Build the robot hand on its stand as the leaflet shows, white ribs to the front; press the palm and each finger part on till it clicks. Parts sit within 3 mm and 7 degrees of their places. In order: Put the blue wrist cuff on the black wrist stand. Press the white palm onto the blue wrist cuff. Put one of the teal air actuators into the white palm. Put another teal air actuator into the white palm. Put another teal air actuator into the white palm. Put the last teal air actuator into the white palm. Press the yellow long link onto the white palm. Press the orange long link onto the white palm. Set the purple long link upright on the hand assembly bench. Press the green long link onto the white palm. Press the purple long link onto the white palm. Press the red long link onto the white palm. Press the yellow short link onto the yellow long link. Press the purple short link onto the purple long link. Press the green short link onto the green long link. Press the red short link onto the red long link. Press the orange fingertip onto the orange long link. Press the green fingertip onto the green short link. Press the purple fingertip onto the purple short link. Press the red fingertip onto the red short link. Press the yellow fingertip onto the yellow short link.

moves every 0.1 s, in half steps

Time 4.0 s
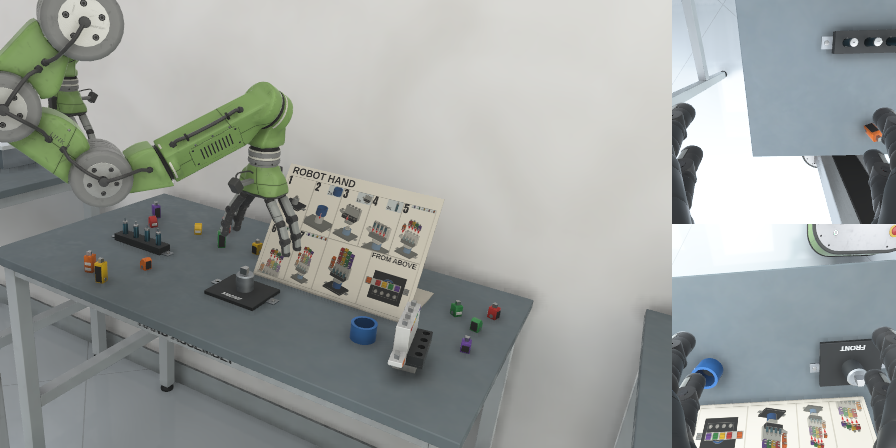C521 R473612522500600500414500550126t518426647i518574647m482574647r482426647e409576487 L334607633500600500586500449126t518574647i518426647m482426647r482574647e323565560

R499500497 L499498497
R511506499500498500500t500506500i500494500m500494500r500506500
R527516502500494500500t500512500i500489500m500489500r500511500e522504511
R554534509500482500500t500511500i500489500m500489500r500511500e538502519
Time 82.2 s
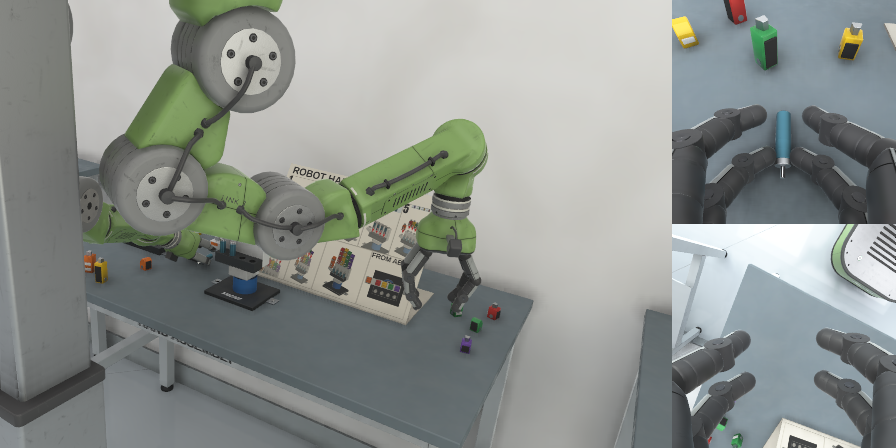C521 R552612473500600500400500499048t519468646i518532647m482532647r482468646e487568434 L426663608534557575591500458025t518521647i518479647m482487647r482513647e391592494

R499506515500504500500 L499484497
R501512536500508500500 L498466493496504501500
R506526567500520500500 L494442481490520505500
R509536595500532500500 L490434461482538511500
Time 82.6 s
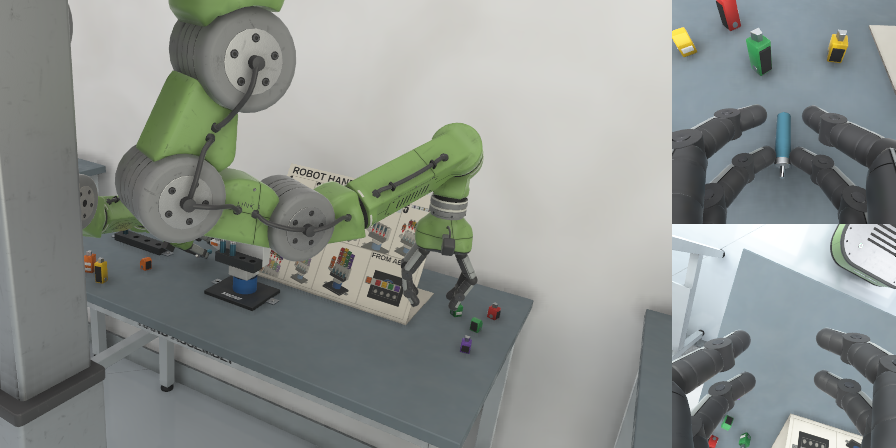C521 R553616483500600499400500509048t519468646i518532647m482532647r482468646e491569438 L425656605539562568587500451025t518521647i518479647m482486648r482512647e390590491

R508546616503540499500 L488432446472558520500
R509548627503544499500 L487438435467574529500
R510546625503544499500 L487444431467580536500
R509542614503540499500 L486448426471582539500
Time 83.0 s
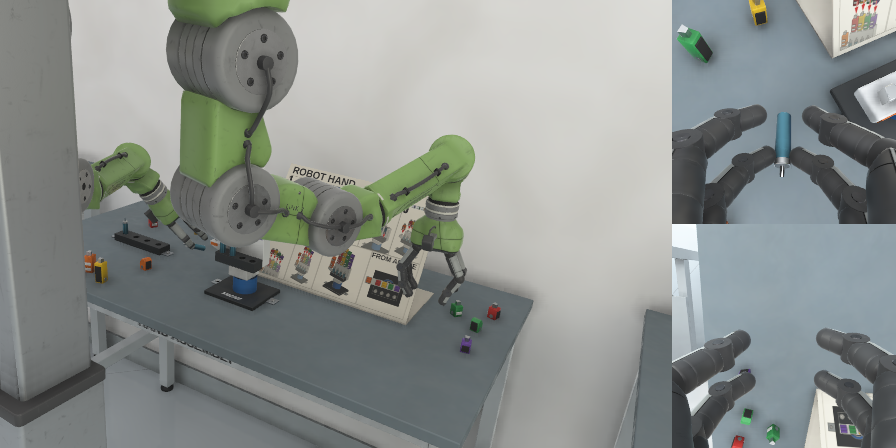C521 R555626508499600498408500538048t519468646i518532647m482532647r482468646e501573453 L424645590548582531553501415025t518521647i518479647m482486648r482512647e388584493

R506532586505526497500 L491446425478582543500
R502518553505514497500 L499444424483584547500
R499508523 L516442423488584549500
R501500504503502499500 L530442428497582549500
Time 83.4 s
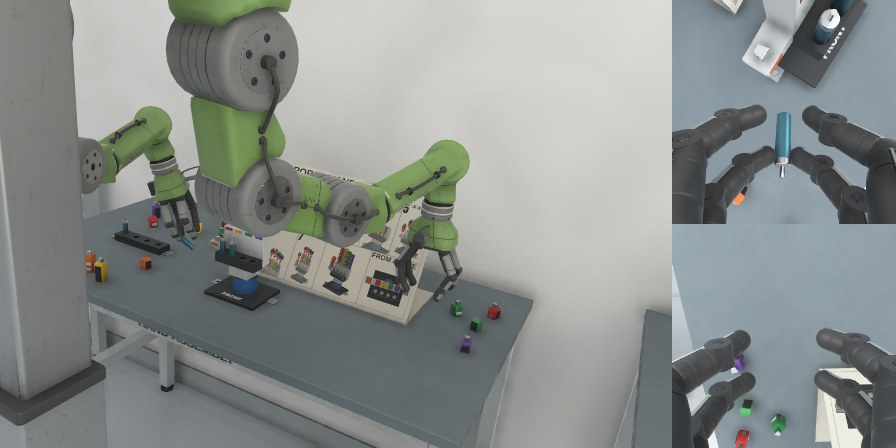C521 R555630518500600499412500547048t519468646i518532647m482532647r482468646e504573461 L424634575527596501498501400025t518521647i518479647m482486648r482512647e391576498

L546442435505582550500
L560444444509582549500
L571448456517580545500
R498500499 L579452465524582543500
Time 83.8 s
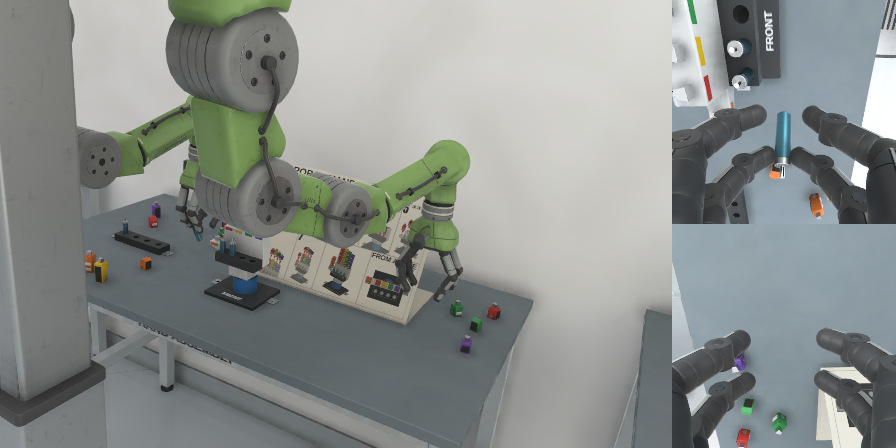C521 R556630518500600500412500547048t519468646i518532647m482532647r482468646e504574461 L436624564494600506444501417025t518521647i518479647m482486648r482512647e399572496

L582458468530580537500
L585464471534580532500
L581486472538576525500
L572510473538572519500
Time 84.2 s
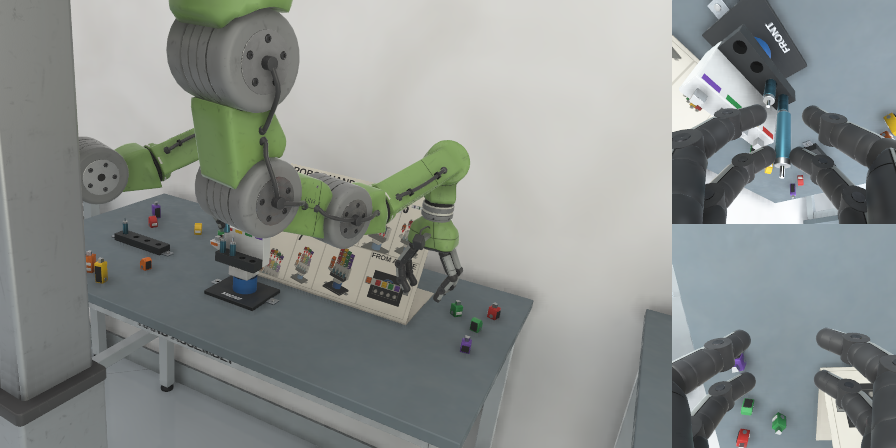C521 R556630518500600500412500547048t519468646i518532647m482532647r482468646e504574461 L453618560484591537408500460025t518521647i518479647m482486648r482512647e404576490

L551540479534560513500
L532562487527546507500
L512564495516526501500
L503552499507512498500
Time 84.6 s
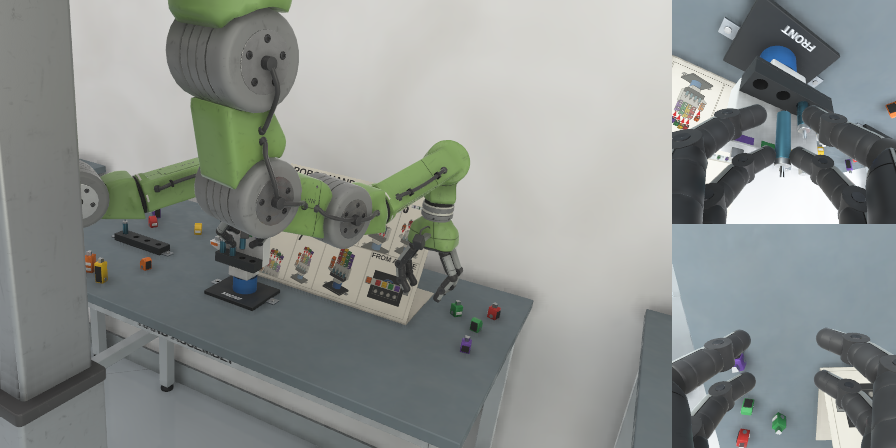C521 R556630518500600500412500547048t519468646i518532647m482532647r482468646e504574461 L459629558492583555401499486025t518521647i518479647m482486648r482512647e399584483

L498530499
hold
L496500499500500500500
hold
hold
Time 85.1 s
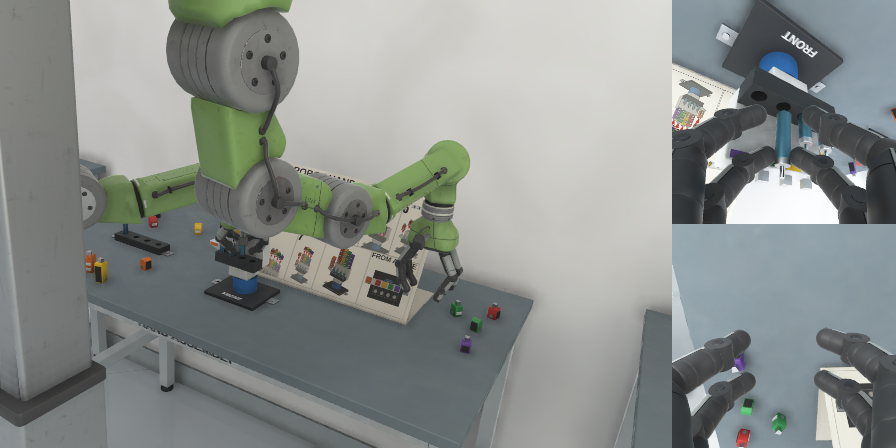C521 R556630518500600500412500547048t519468646i518532647m482532647r482468646e504574461 L459632558492583555401499487025t518521647i518479647m482486648r482512647e398585482

L499502497501500498500
L496506499
L496508499499500497500
L498508499
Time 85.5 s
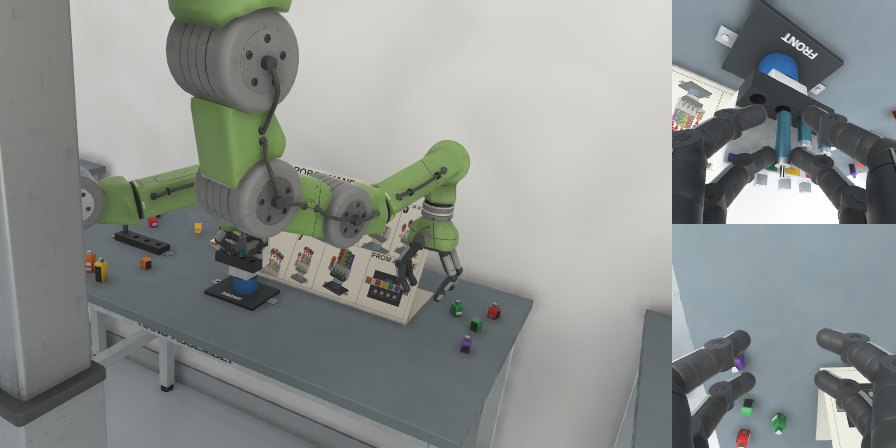C521 R556630518500600500412500547048t519468646i518532647m482532647r482468646e504574461 L459633558493583555401500487025t518521647i518479647m482486648r482512647e398585482

L499508497
L499506497
L498506499
L498506499
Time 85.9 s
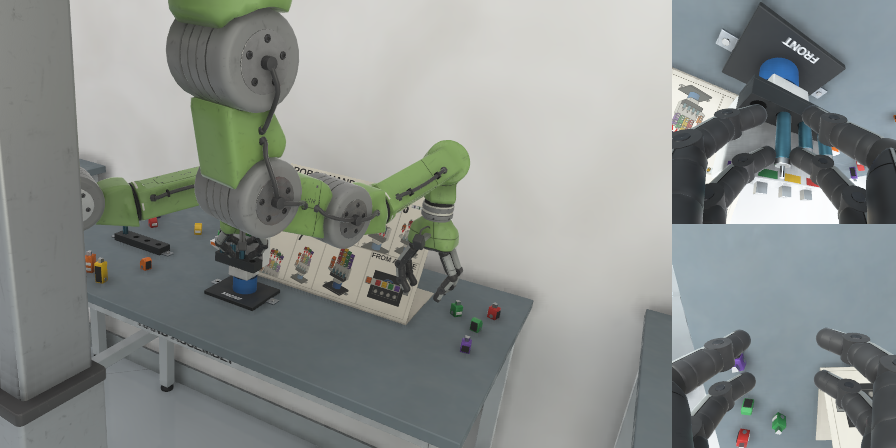C521 R556630518500600500412500547048t519468646i518532647m482532647r482468646e504574461 L459634558494584555401501487025t518521647i518479647m482486648r482512647e398586482

hold
hold
hold
L498504499
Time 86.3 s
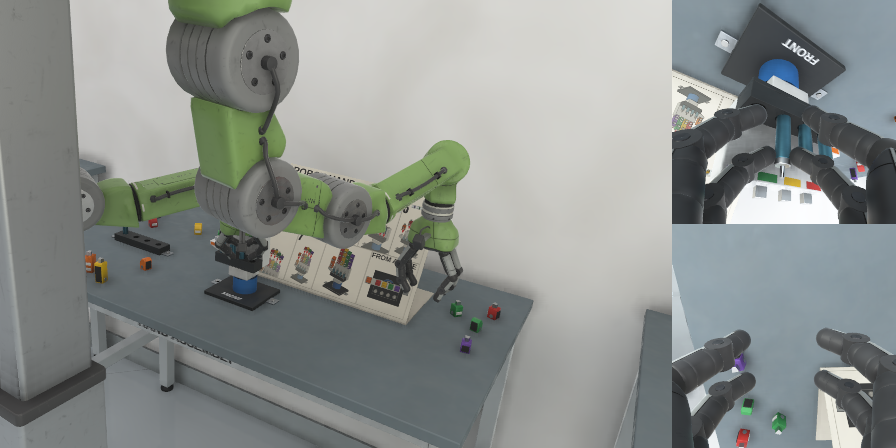C521 R556630518500600500412500547048t519468646i518532647m482532647r482468646e504574461 L459635558494584555401501487025t518521647i518479647m482486648r482512647e398586482

L498508499
L498512499
L498512499
L499510497
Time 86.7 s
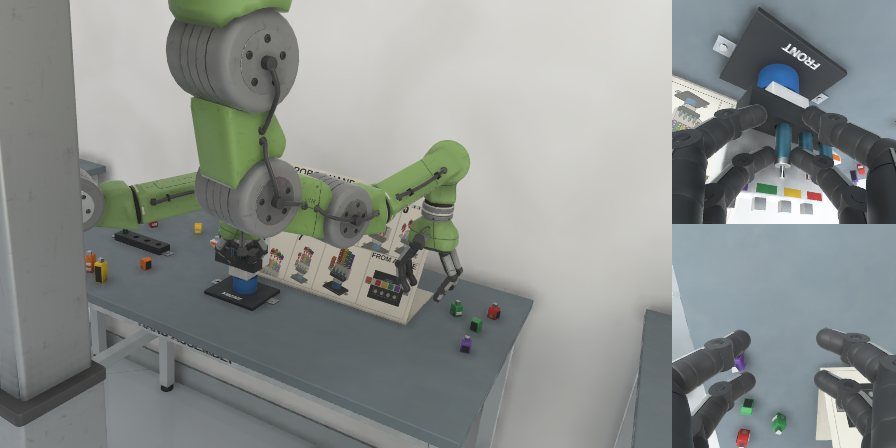C521 R556630518500600500412500547048t519468646i518532647m482532647r482468646e504574461 L459638558493584555401500487025t518521647i518479647m482486648r482512647e398586482

L499506497
hold
hold
hold
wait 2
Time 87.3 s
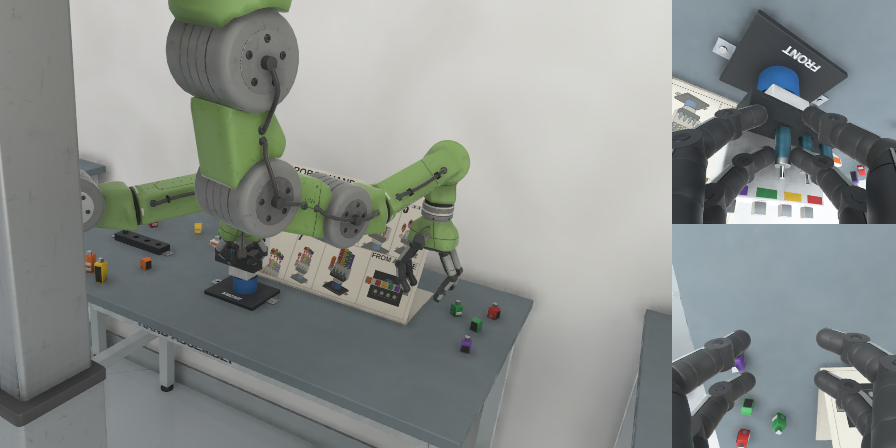C521 R556630518500600500412500547048t519468646i518532647m482532647r482468646e504574461 L459638558494584555401501487025t518521647i518480646m482486648r482512647e398586482

L496502501
hold
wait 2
Lm500503499r500498499
Lm500501500r500500501
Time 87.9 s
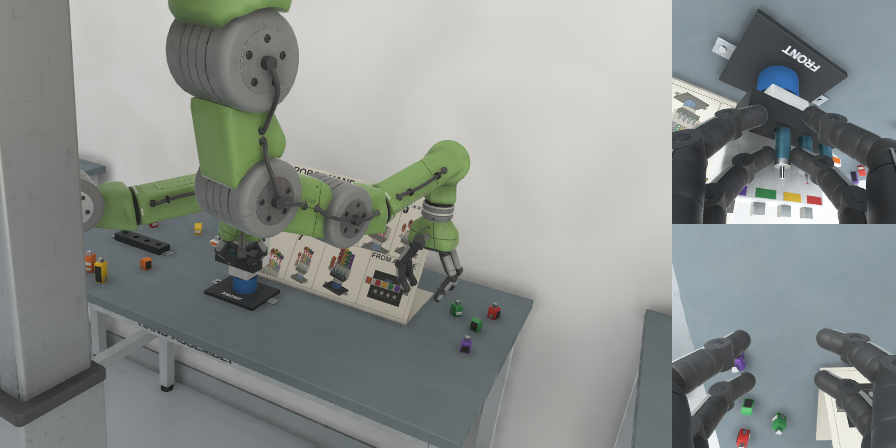C521 R556630518500600500412500547048t519468646i518532647m482532647r482468646e504574461 L459638558494583555401501487025t518521647i518480646m482486648r482512647e398586482

L498500499t500501500i500499500m500499500r500501500
Li500498500m500498500r500501500
Lt500501500
Lt500499500
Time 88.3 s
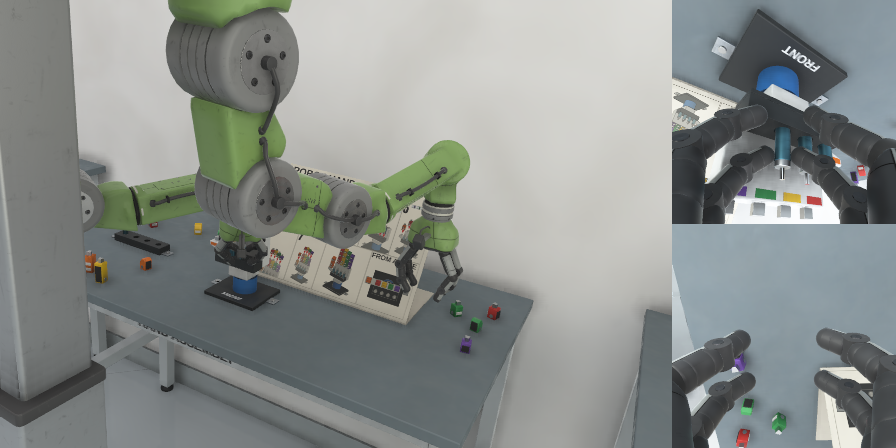C521 R556630518500600500412500547048t519468646i518532647m482532647r482468646e504574461 L459639558494584555401501487026t518522647i518480646m482485648r482514647e398586482

L498488499
L498470499i500498501
L498448499t500499500m500497500r500503500
L494430500t500499500i500501500m500496499r500506499
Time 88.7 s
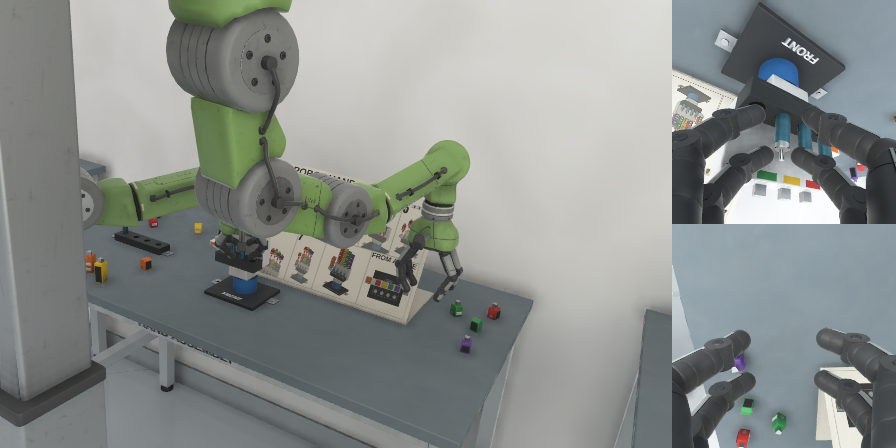C521 R556630518500600500412500547048t519468646i518532647m482532647r482468646e504574461 L459633558494583555401501487026t518520647i518478646m482484648r482514647e398585482

L480428508i500503500r500505499e499490502
L457444522e489496501
L430472540499496502500e482500498
L408494556497490501500e481502500
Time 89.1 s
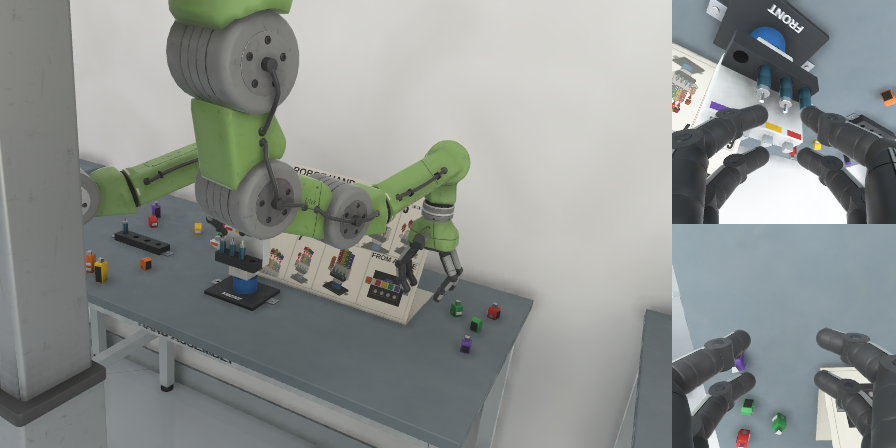C521 R556630518500600500412500547048t519468646i518532647m482532647r482468646e504574461 L451622562493584554401501487023t518520647i518480646m482481647r482519646e395584481

L401510573494476500500e496500518
L406518589490458497500e522494549
L421520607487444496500e545482588
L441522624485438495500e555470621
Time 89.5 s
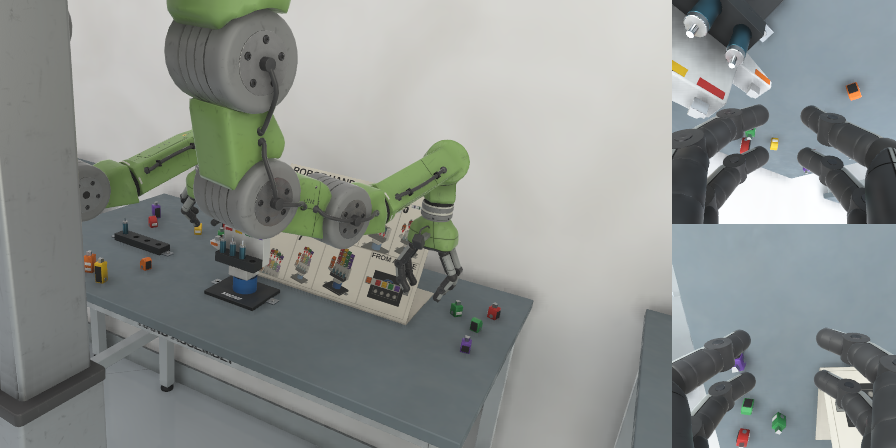C521 R556630518500600500412500547048t519468646i518532647m482532647r482468646e504574461 L432626580482588545407501462023t518520647i518481646m482480647r482519646e398583490

Re501498503 L457528625485440493500e555462636
L470536612488446492500
L480540582492458493500
L488536544497474495500
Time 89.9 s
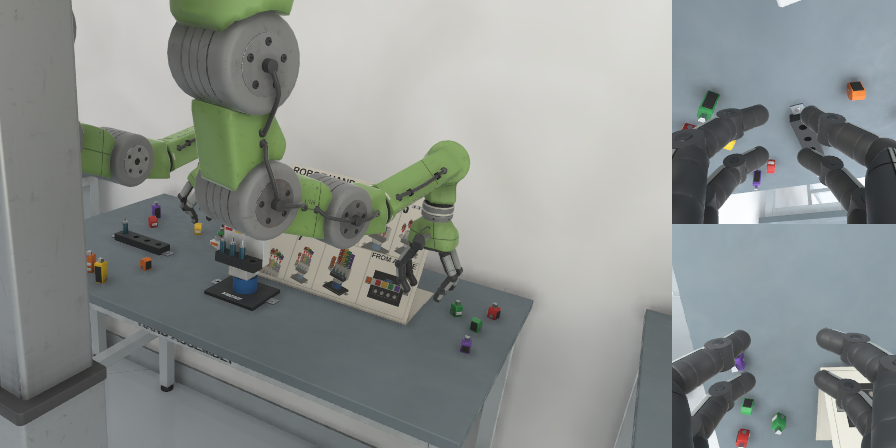C521 R556630519500600500412500547048t519468646i518532647m482532647r482468646e504574461 L425633602472592527428499431023t518519647i518481646m482480647r482519646e407575516

L493526515501488496500
L498512499
hold
L501500498500500500500
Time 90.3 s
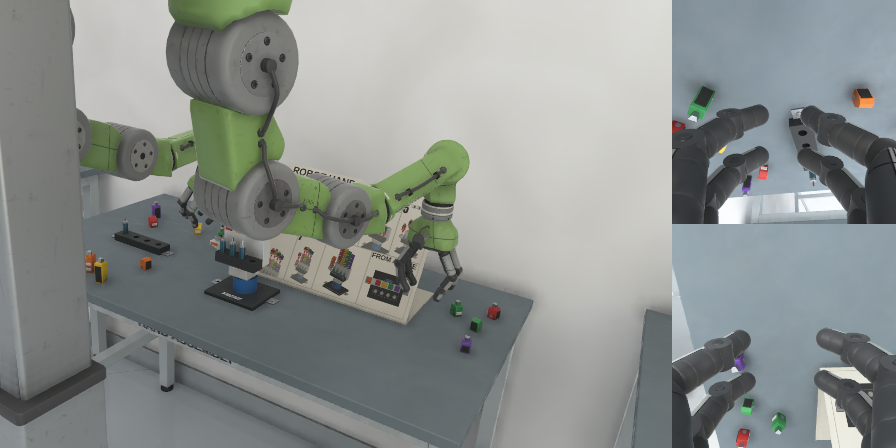C521 R556630518500600500412500547048t519468646i518532647m482532647r482468646e504574461 L424637604472593526432500427023t518520647i518481646m482480647r482519646e408574518

hold
hold
B500503500
B499511500
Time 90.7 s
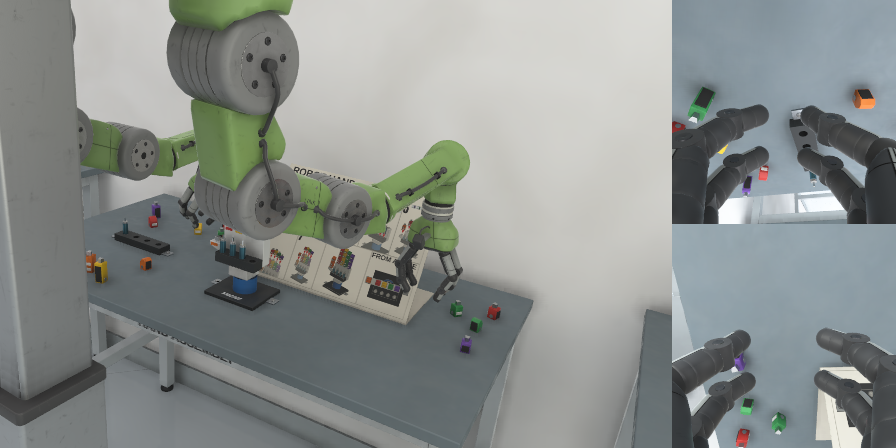C521 R556630519500600500412500547048t519468646i518532647m482532647r482468646e504574461 L424637605472593526432500427023t518520647i518481646m482480647r482519646e408574519

B498523500
L494500500 B498535500
B497546500
B496555500
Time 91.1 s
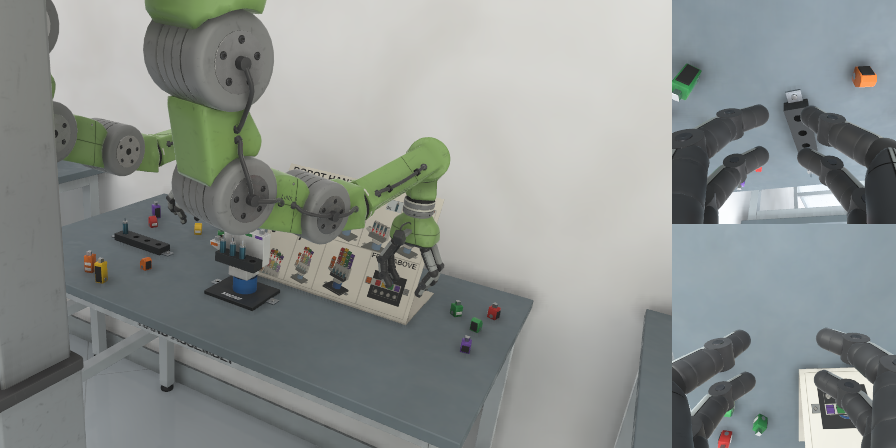C521 R545630524500600500412500547048t519468646i518532647m482532647r482468646e492574467 L413637610472592526432500427023t518520647i518481646m482480647r482519646e396574525

B496560500
B496562500
B496561501
B496558501
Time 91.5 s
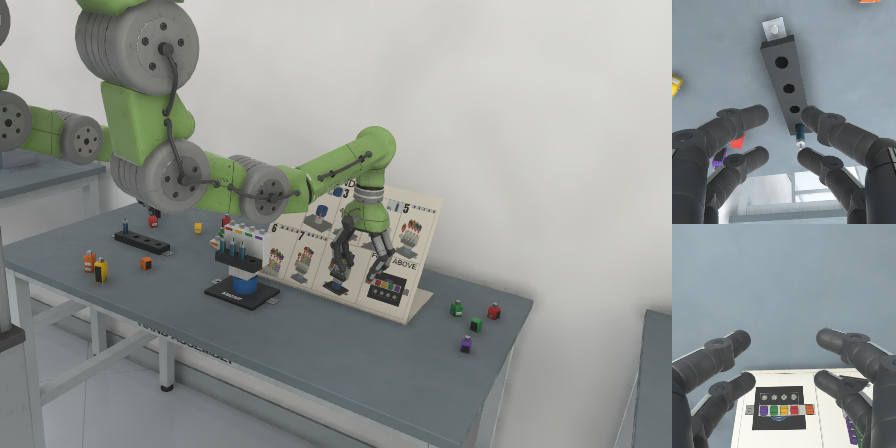C521 R521630536500600500412500547048t519468646i518532647m482532647r482468646e470574478 L390637622472593525432500427023t518520647i518481646m482480647r482519646e374574536

B497552500
B497544500
B498533500
B499521500
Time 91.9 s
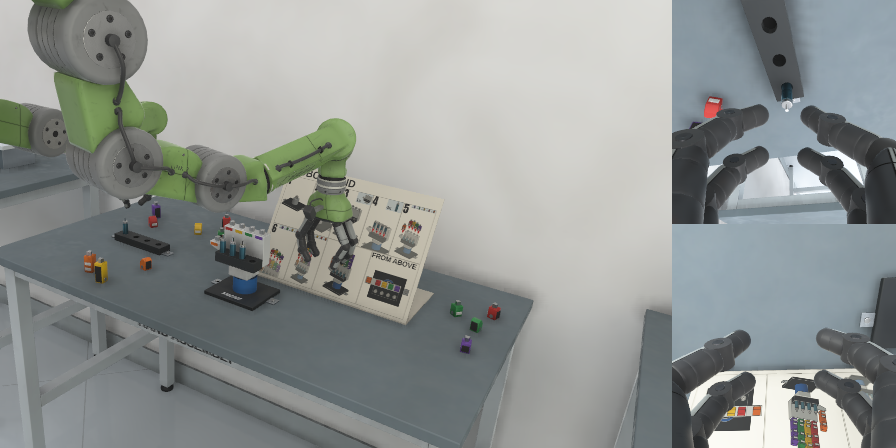C521 R504630544500600500412501547048t519468646i518532647m482532647r482468646e453574486 L372637630473593525432500427023t518520647i518481646m482480647r482519646e357574544

hold
hold
hold
hold
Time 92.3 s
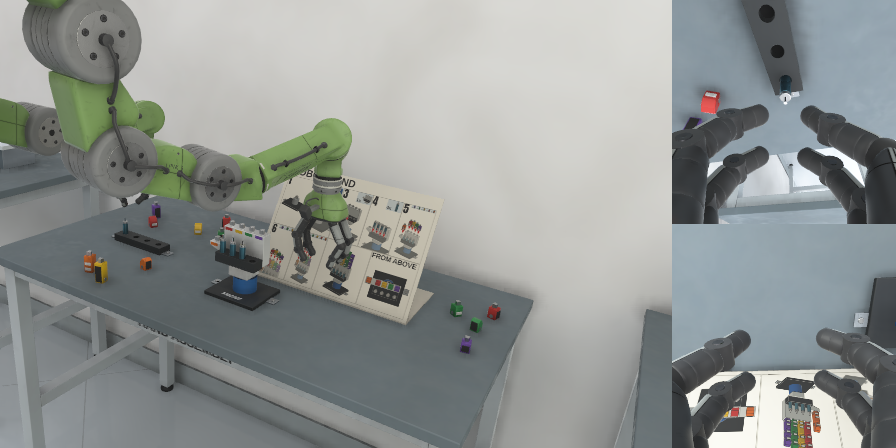C521 R503630545500600500412500547048t519468646i518532647m482532647r482468646e452574487 L372637631472593526432500427023t518520647i518481646m482480647r482519646e355574545

hold
hold
L491516501t500502500i500498500m500499500r500502500
L491534501
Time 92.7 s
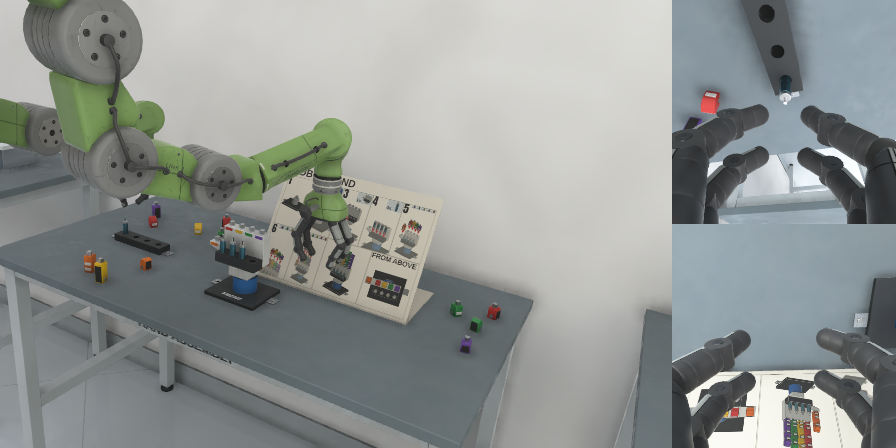C521 R503630545500600500412500547048t519468646i518532647m482532647r482468646e451574487 L371638631472593525432500427023t518520647i518481646m482480647r482519646e355574545

L494550500t500501500
L496556501501500498500m500499500
L496556499
L496550499
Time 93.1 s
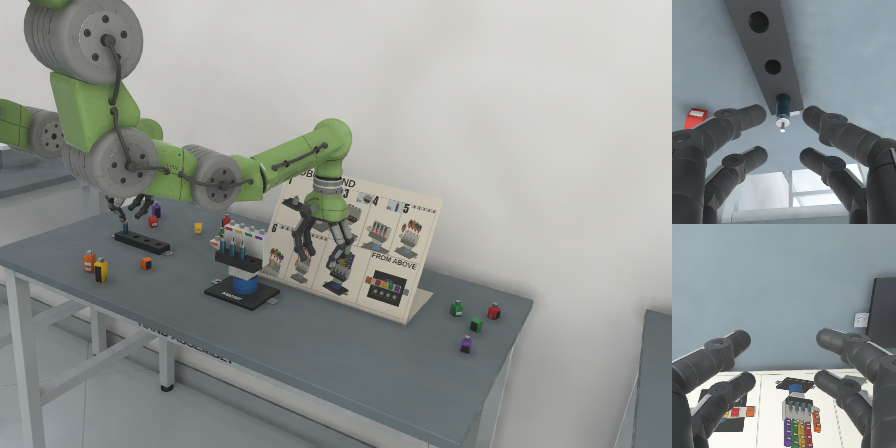C521 R503630545500600500412500547048t519468646i518532647m482532647r482468646e451574487 L370649631473593525432500426026t518521647i518479646m482479647r482521646e355577547

L499540497
L499532497
L499524497
L501516498
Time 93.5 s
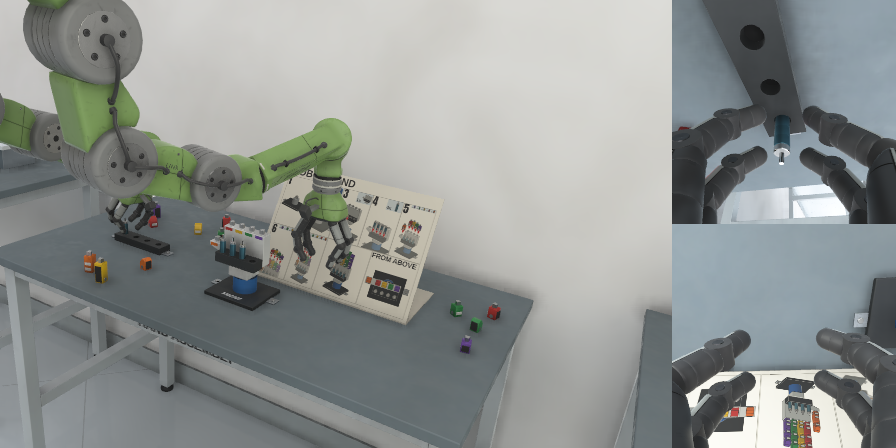C521 R503630545500600500412500547048t519468646i518532647m482532647r482468646e451574487 L370657631473593525432500427026t518521647i518479646m482479647r482521646e356578548

L501508498
hold
hold
hold
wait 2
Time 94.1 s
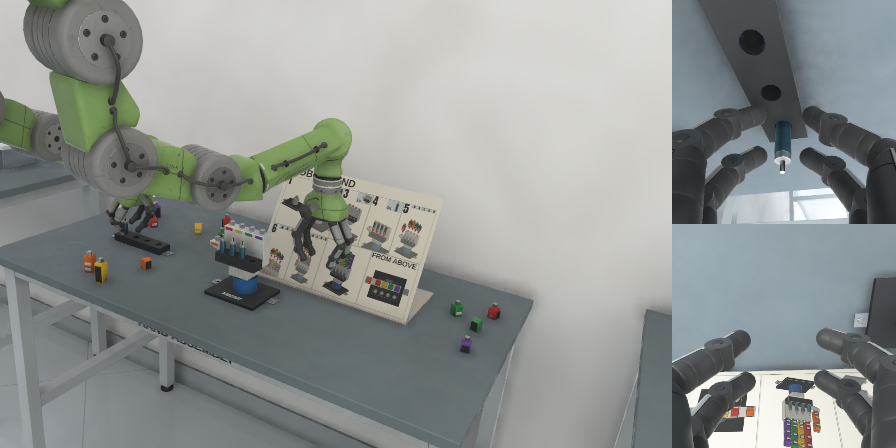C521 R503630545500600500412500547048t519468646i518532647m482532647r482468646e451574487 L370658631473593525432500427026t518521647i518479646m482479647r482521646e356578548

hold
L499496496
hold
L499498497
hold
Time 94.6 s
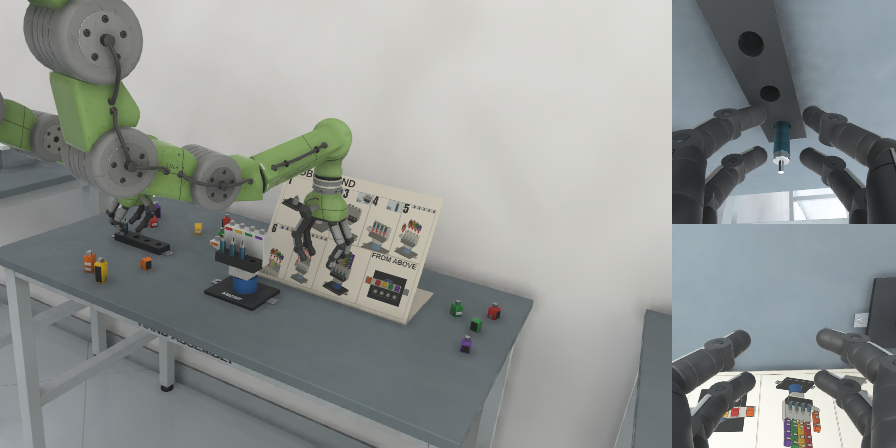C521 R503630545500600500412500547048t519468646i518532647m482532647r482468646e451574487 L370658631473593525432500427026t518521647i518479646m482479647r482521646e356578548

Lm500509500r500491500
Lm500514498r500486499
Lm500515498r500486498
Lr500489497
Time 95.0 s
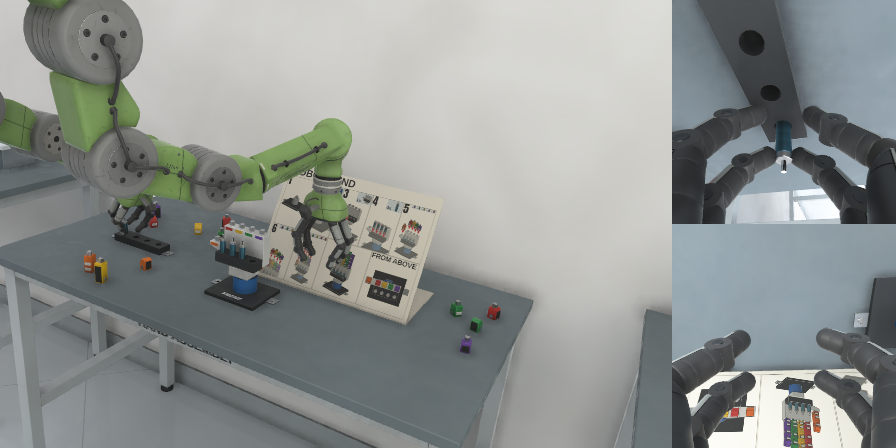C521 R503630545500600500412500547048t519468646i518532647m482532647r482468646e451574487 L370658631473593525432500427026t518521647i518479646m482487647r482513647e356578548

Lm500515495r500484494
Lm500516494r500483494
hold
Lm500516494
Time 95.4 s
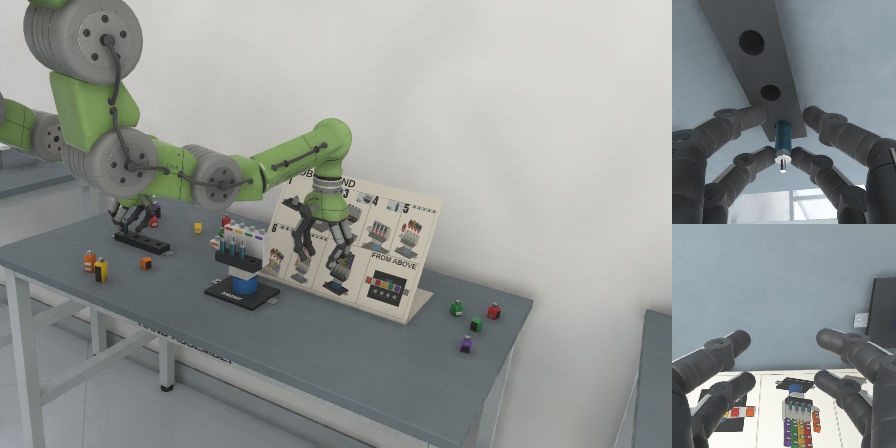C521 R503630545500600500412500547048t519468646i518532647m482532647r482468646e451574487 L370658631473593525432500427026t518521647i518479646m482488647r482512647e356578548

hold
Lr500485494
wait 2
R504496480500494500500 L499480497
R510496455500488500500 L501458496
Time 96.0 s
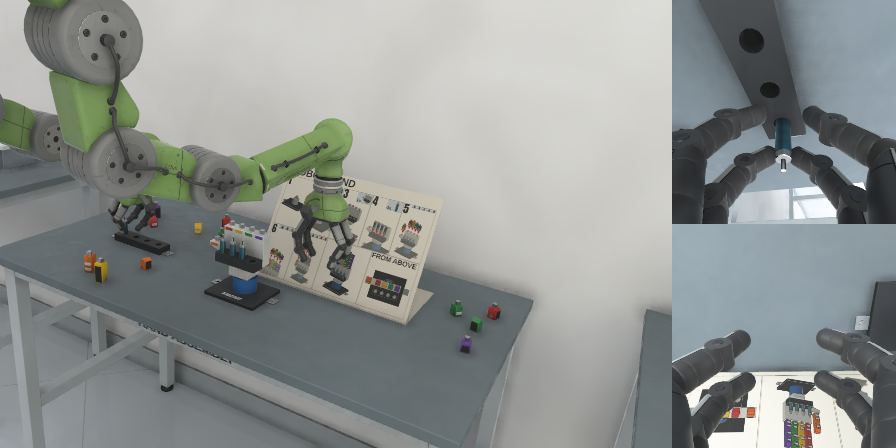C521 R504630543500600500410500544048t519468646i518532647m482532647r482468646e451574487 L370655631473593525432500427026t518521647i518479646m482488648r482512647e356578547

R523492417500472500500 L511438487500502500500
R530490388500458500500 L523432468500504500500
R535488373500450500500 L547432440500510500500
R534490375500450500500 L568438413500516500500
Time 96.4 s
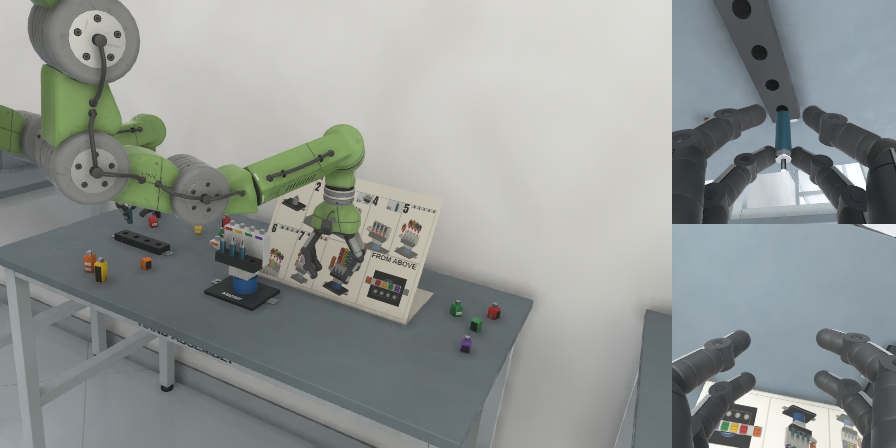C521 R510628521500600501401500517048t519468646i518532647m482532647r482468646e449575475 L377642623475593527428501430026t518521647i518479646m482488648r482512647e355578540

R528492402498462499500 L582446396499520502500
R517496436498478499500 L588452392497522501500
R508498469498490499500 L593458396498522499500
L595460396498524499500
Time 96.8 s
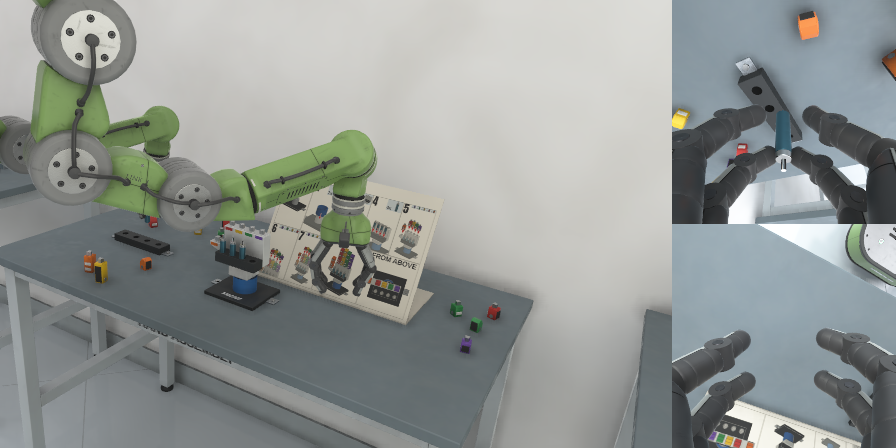C521 R513627509500600501400500502048t519468646i518532647m482532647r482468646e448575469 L396632601479593531418501442026t518521647i518479646m482488648r482512647e356578527

L598460399497524501500
L603460403497524501500
L608458407498522499500
L613458412498522499500
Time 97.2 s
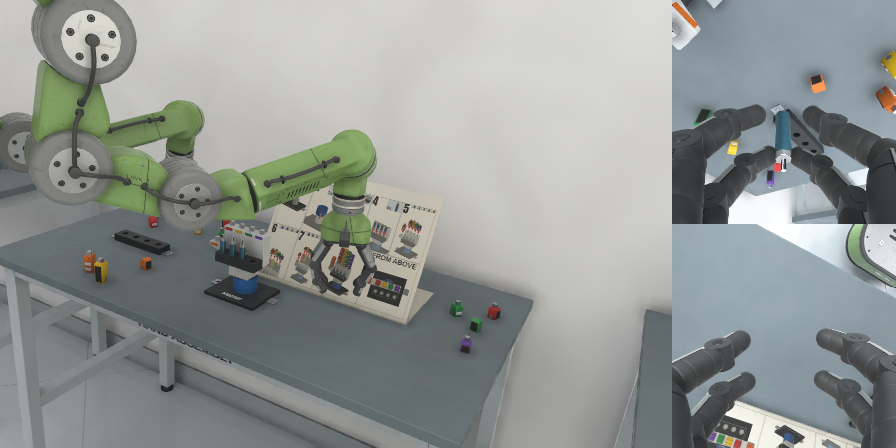C521 R513627509500600500400500502048t519468646i518532647m482532647r482468646e448575469 L417624582484593534410500457026t518521647i518479646m482488648r482512647e361575520

L617458418498524499500e562474491
L621458426498524499500e570472493
L622462430498524499500e576466493
Re502498501 L625466433500524500500e585462492
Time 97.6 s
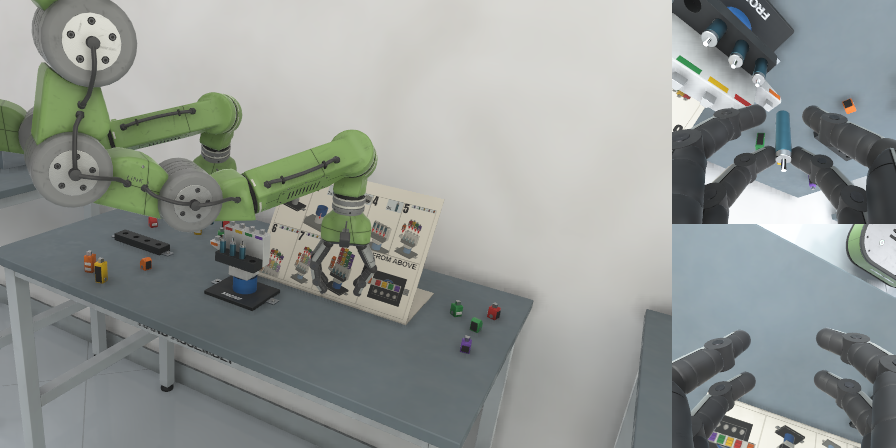C521 R513627509500600500400500502048t519468646i518532647m482532647r482468646e448575469 L442616567489593536404499473026t518521647i518479646m482488648r482512647e375569518

L620486434500524500500
L610506439499522497500
L582538455499516497500
L551562472499510497500
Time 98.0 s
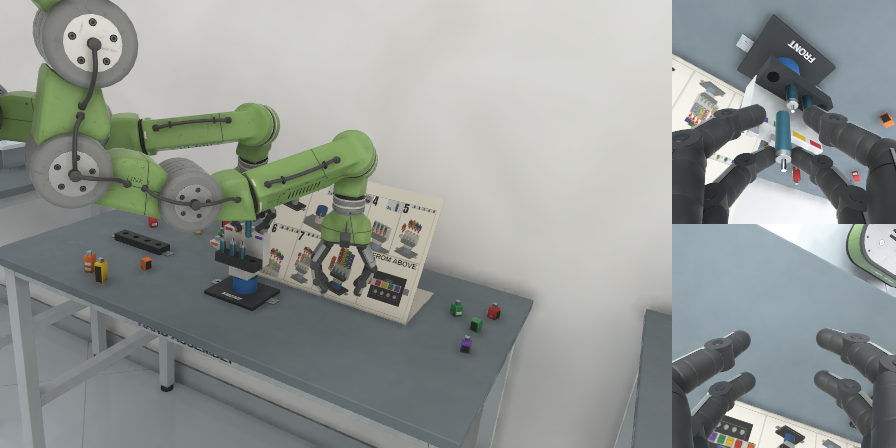C521 R514627509500600500400500502048t519468646i518532647m482532647r482468646e448575469 L463620557493593537401498485026t518521647i518479646m482488648r482512647e391563515

L523568487499506497500
L506552496
L496530499501502496500
L496512501
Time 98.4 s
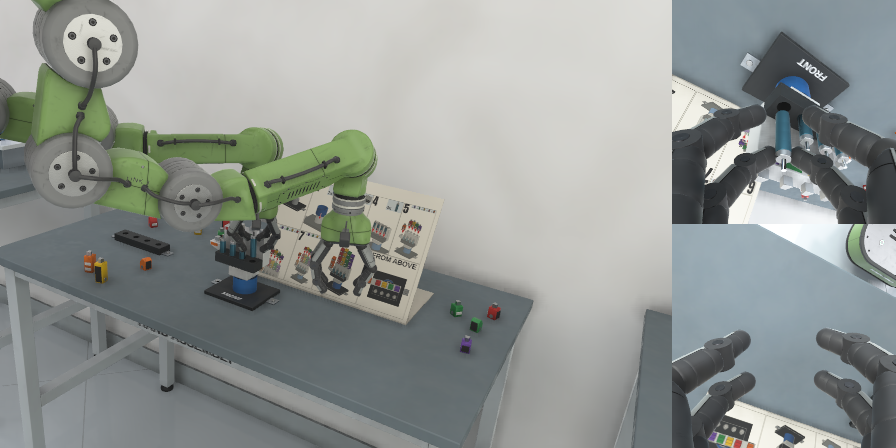C521 R513627509500600500400500502048t519468646i518532647m482532647r482468646e448575469 L465629556495593537401499487026t518521647i518479646m482488648r482512647e393565515

hold
hold
hold
hold
L496498501
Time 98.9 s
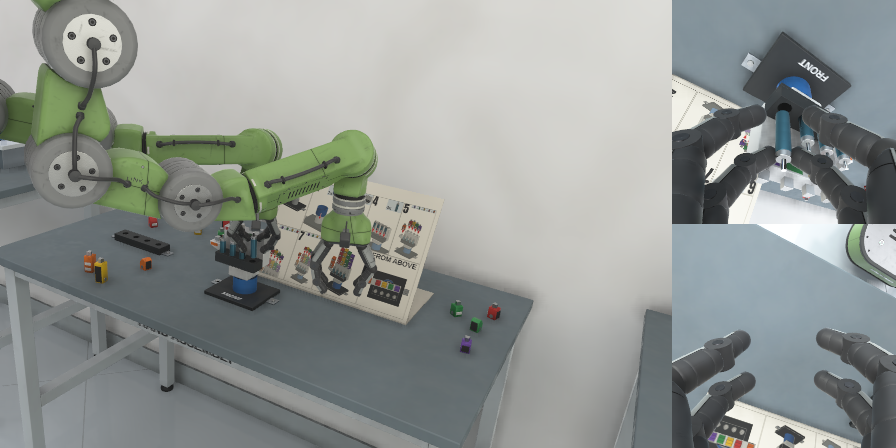C521 R513627509500600500400500502048t519468646i518532647m482532647r482468646e448575469 L465630556495593537401500487026t518521647i518479646m482488648r482512647e393565515

hold
hold
hold
L498502499499500502500
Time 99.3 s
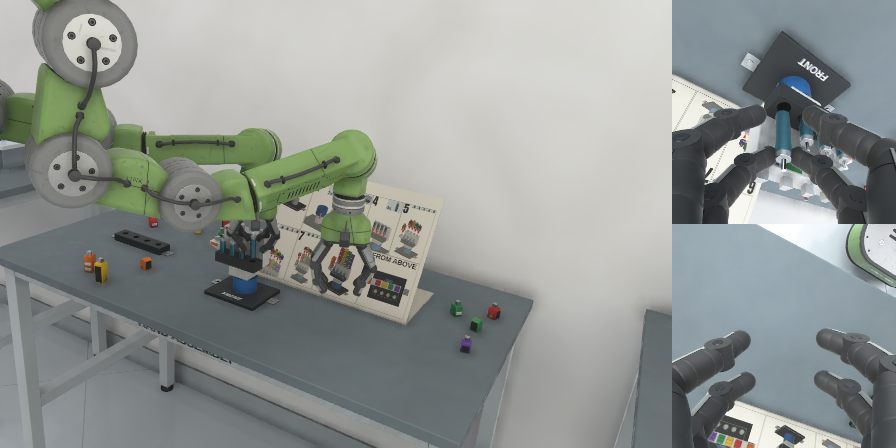C521 R513627509500600500400500502048t519468646i518532647m482532647r482468646e448575469 L465630556495593537401500487026t518521647i518479646m482488648r482512647e393565515

L496506499498500506500
L496510499
L498508499
L498508499
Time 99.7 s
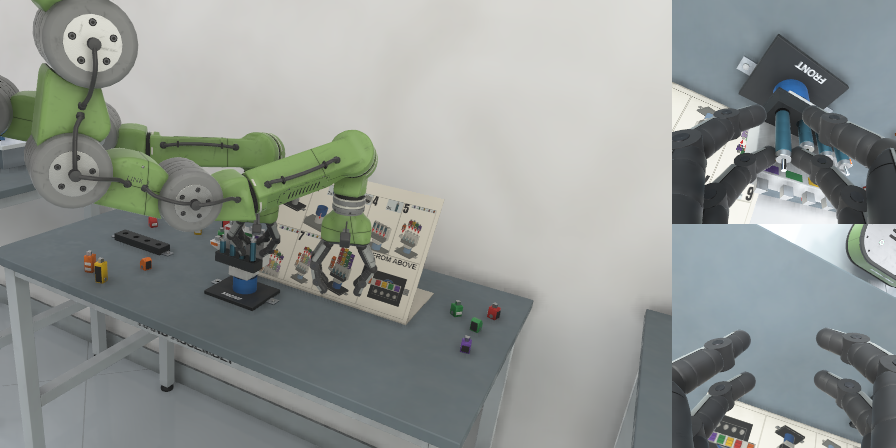C521 R513627509500600500400500502048t519468646i518532647m482532647r482468646e448575469 L465632556492593537401497487026t518521647i518479646m482488648r482512647e395565515

L496504499
L496504499
L496504499
hold
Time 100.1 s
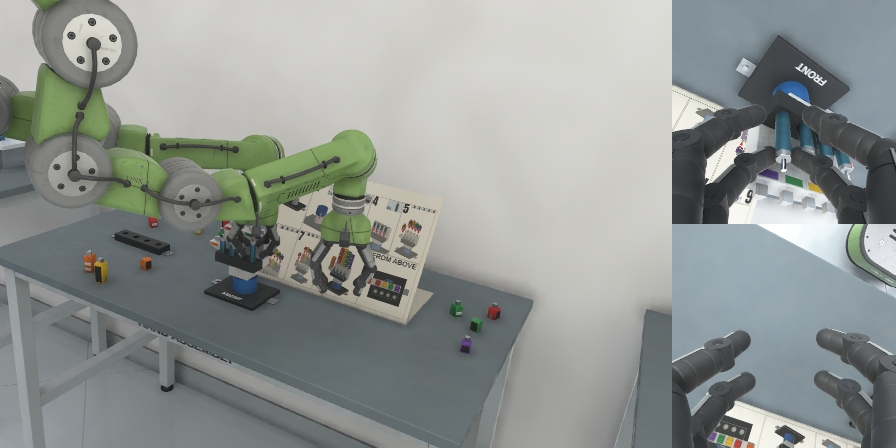C521 R513627509500600500400500502048t519468646i518532647m482532647r482468646e448575469 L465633556493593537401497487026t518521647i518479646m482488648r482512647e395565515

hold
hold
L498504499
L498510499
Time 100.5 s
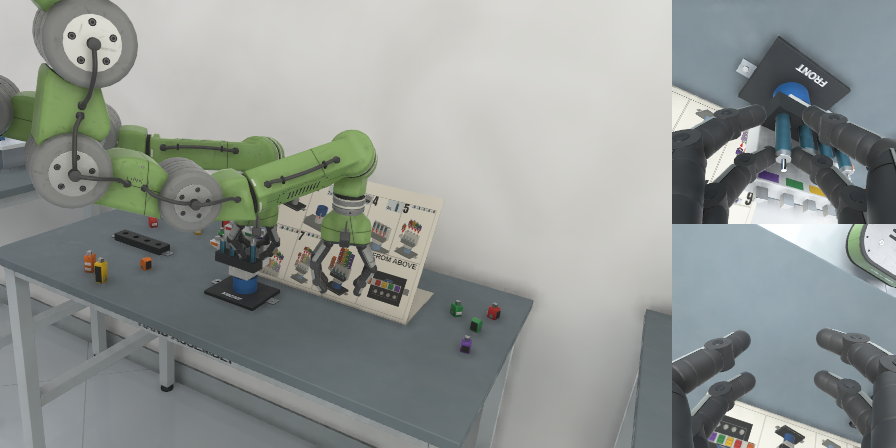C521 R513627509500600500400500502048t519468646i518532647m482532647r482468646e448575469 L465634556493593536401497487026t518521647i518479646m482488648r482512647e395565515

L496512499
L496512499
L496510499
L496506499
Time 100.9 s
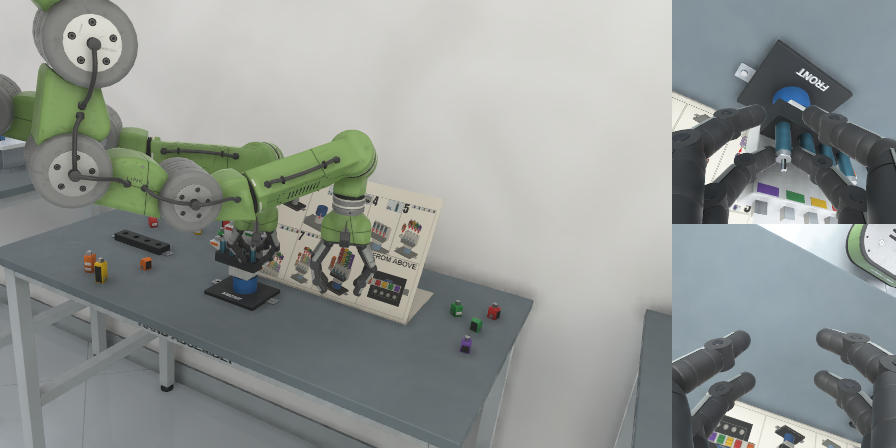C521 R513627509500600500400500502048t519468646i518532647m482532647r482468646e448575469 L465637556493593537401497487026t518521647i518479646m482488648r482512647e395566515

hold
hold
hold
Rt500501500i500498500m500498500r500501500 Lm500508497r500492497
Rt500509498i500485496m500485496r500514497 Lm500501500r500499500
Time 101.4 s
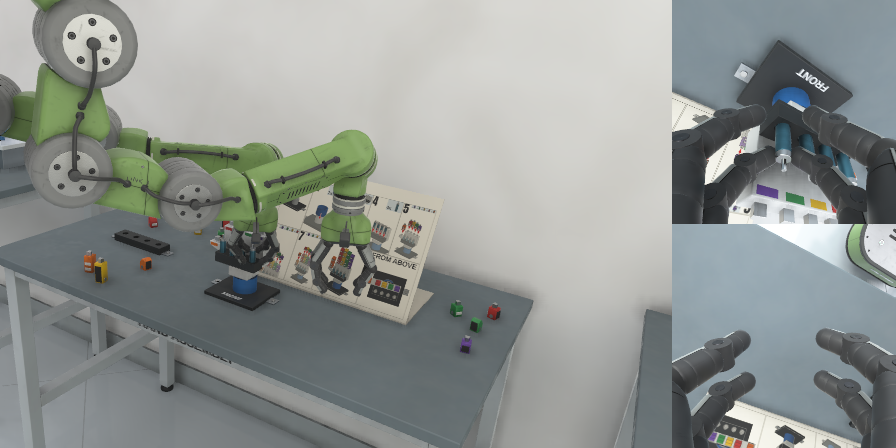C521 R513627509500600500400500502046t519469646i518531647m482531647r482469646e448575469 L465637556493593537401497487026t518521647i518479646m482488648r482512648e395566515

Rt500502500i500497500m500498500r500502500 Lt500501500i500499500m500499500r500501500
Rt500508498i500487497m500488497r500512497 Lt500502500i500498500m500498500r500501500
Rt500498501i500505501m500505501r500495501 L498500499t500501500i500499500
Rt500498501i500505501m500504501r500496501 Lt500499500i500501500
